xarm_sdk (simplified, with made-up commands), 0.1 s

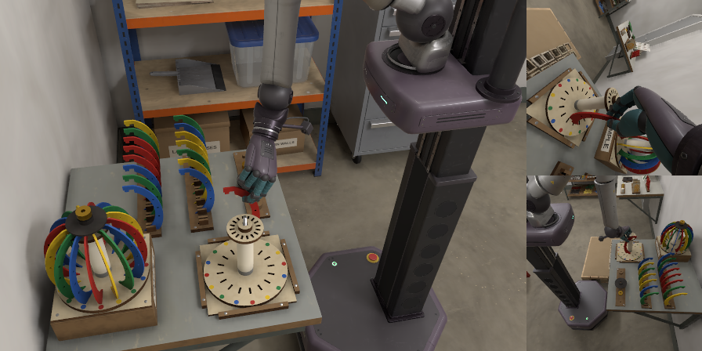R 460 124 192, 48 8 -87, -3 100 7, 0, tips 15 40 125, 23 55 126, 6 54 126, -9 38 59, -21 39 54. Base. Camera 593 923 991, -15 -72 -67, -98 19 1
arm.set_servo_cartesian([459.7, 124.0, 192.2, 175.4, 29.1, 179.7])
arm.set_gripper_position(0)
arm.move_thumb(14.5, 40.2, 124.7)
arm.move_index(23.4, 54.6, 125.5)
arm.move_middle(6.3, 54.5, 125.9)
arm.move_ring(-9.4, 37.6, 59.0)
arm.move_little(-20.6, 38.9, 54.4)
base.move(0.0, 0.0, 0.0)

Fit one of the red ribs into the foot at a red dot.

arm.set_servo_cartesian([409.6, 176.1, 186.5, 174.9, 28.4, 179.9])
arm.move_thumb(16.4, 54.2, 119.7)
arm.move_index(22.3, 49.3, 123.2)
arm.move_middle(6.0, 48.3, 122.7)
arm.move_ring(-9.5, 37.4, 58.5)
arm.move_little(-19.9, 39.1, 54.6)
